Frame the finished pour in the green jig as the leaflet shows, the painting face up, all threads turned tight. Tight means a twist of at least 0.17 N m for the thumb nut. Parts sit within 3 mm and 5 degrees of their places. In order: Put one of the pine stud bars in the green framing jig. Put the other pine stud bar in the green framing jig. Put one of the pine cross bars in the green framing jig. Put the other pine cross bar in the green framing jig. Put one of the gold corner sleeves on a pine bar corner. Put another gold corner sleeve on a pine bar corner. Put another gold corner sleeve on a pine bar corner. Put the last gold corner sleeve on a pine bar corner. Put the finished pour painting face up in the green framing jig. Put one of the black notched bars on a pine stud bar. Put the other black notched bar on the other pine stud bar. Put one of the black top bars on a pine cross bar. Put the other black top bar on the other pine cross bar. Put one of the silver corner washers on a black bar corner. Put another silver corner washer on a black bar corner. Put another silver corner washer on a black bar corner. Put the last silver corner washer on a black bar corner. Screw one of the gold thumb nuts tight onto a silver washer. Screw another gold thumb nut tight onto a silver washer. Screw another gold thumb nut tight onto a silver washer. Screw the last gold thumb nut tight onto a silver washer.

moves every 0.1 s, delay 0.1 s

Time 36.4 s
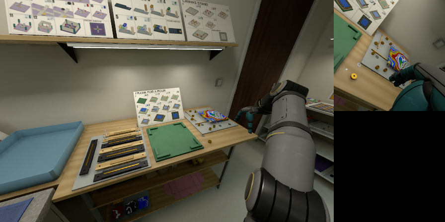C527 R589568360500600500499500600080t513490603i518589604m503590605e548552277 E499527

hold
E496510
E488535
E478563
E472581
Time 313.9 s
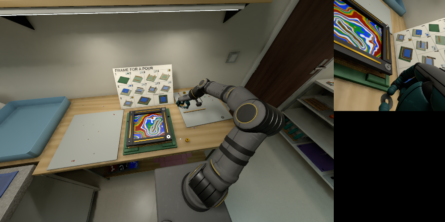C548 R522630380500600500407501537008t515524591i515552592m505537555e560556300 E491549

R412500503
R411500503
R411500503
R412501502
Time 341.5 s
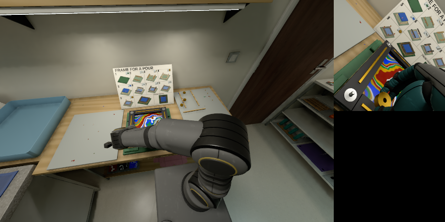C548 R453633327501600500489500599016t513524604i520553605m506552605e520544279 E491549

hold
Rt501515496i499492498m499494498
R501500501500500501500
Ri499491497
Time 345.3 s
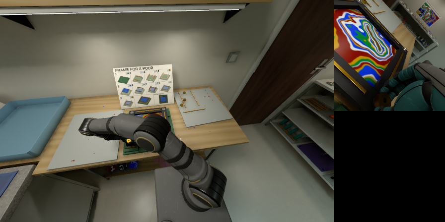C548 R447640326502600502599498511018t512522604i521554606m505553605e490566296 E491549

R505499501499500499500t500499500i500502500m500502500
R506499502499500498500t500499500i500503500m500503500
R507499505499498497500t500495500i500507500m500507500
R507500510499494498500m500507500
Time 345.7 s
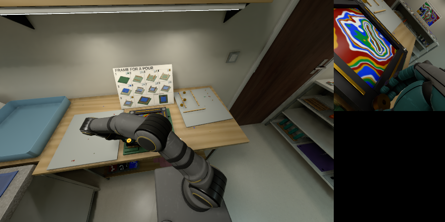C548 R448640326502600501599498511025t512517605i521556606m505555605e491566296 E491549

R508500513499490499500t501498499
R510500515500487500500t502501499
R512500512500485500500t502504499
R515499508500485500500t501506500
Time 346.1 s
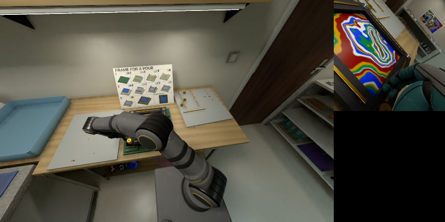C548 R450640330503600501598497522038t513510604i521561606m505561605e493564296 E491549

R516499503500485500500t501507500
R516499497500485500500t499509500
R511499490500485500500t497508499
R504499486500485500500t496507499
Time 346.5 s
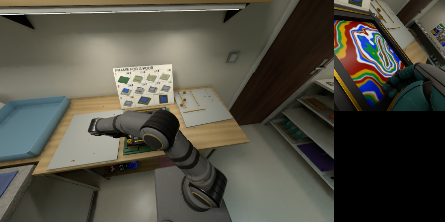C548 R455640331503600501593497537033t517516605i521561606m505562605e497559294 E491549

R497500485500485500500t494503500
R490500487500485500500t493498500
R486501491499485500500t493493501
R483501496499485500500t495488502
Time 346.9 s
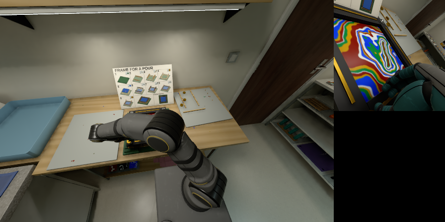C548 R454640327503600502586496552021t513528602i521561606m505562605e498557291 E491549

R483501502500485500500t498486502
R483501507500485501500t501483503
R486500512500485501500t506483502
R490500515500485501500t508489502
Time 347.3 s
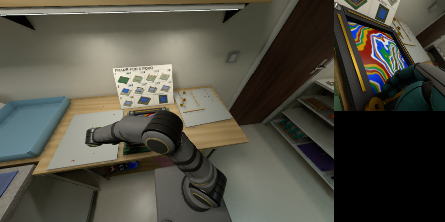C548 R450640328503600502577496563029t505519603i521561606m505562605e497558291 E491549

R497499517500486500500t509495501
R502499516500486500500t507500500
R508499514500486500500t505503500
R512500510500485500500t502505500
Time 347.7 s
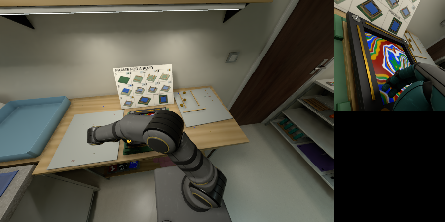C548 R448640332503600502566496575041t514507605i521561606m505562605e498557291 E491549

R515500504500485500500t500507500
R515500497500485500500t498509500
R512500491500485500500t495510499
R507500486500485500500t491508499
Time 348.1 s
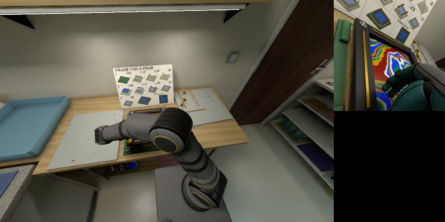C548 R452640334502600503551497586035t523514605i521561606m505562605e505552289 E491549

R499500484500485500500t488503499
R492501484500485500500t489497500
R487501488500485500500t490491501
R484501492500485500500t494486502
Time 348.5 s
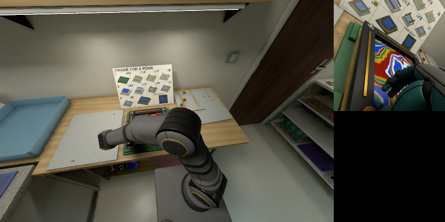C548 R452640331502600503539496592020t513529602i521561606m505562605e506551287 E491549

R482501496500485500500t498482503
R482501501500485500500t502481504
R483500505499485501500t506481503
R485500510500485501500t511486503
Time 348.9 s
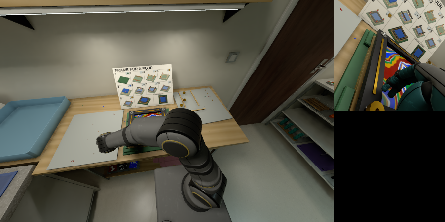C548 R447640330502600504523496597029t499520602i521561606m505562605e506550286 E491549

R491500515500486501500t516495502
R498500517500486500500t514503501
R505500515500486500500t511508501
R511500512500486500500t507512500
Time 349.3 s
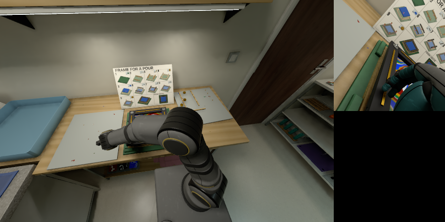C548 R444640334501600503505497600046t515502605i521561606m505562605e508550288 E491549

R514499506500486501500t501514500
R515499499500485500500t499514499
R514500492500485500500t492513499
R512500487500485500500t487508500
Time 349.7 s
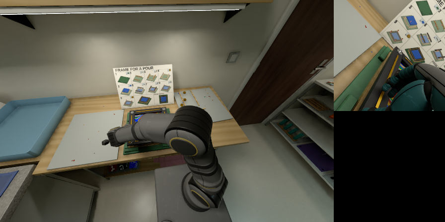C548 R447640335499600504491496600035t528513604i521561606m505562605e513548286 E491549

R508501486500488500500
R505501489499492500500t487493502
Rt489487502
Rt492484502
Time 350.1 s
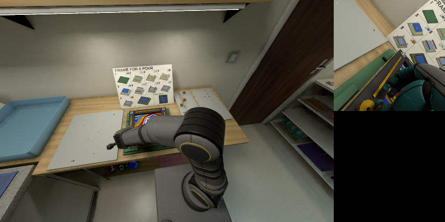C548 R449640332499600503477496597019t514529602i521561606m505562605e516546282 E491549

R500501498500499500500t495485502
Rt499490501
R500500500t503499501
Rt505503500
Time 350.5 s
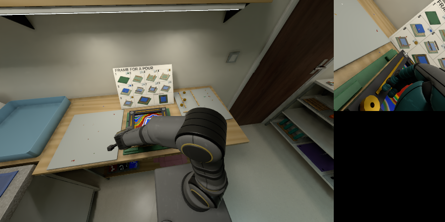C548 R449640331499600503476497597035t508513604i521561606m505562605e516546282 E491549

hold
hold
R499499500500499500500
R495499497500495500500t503502500
R490499494500490500500
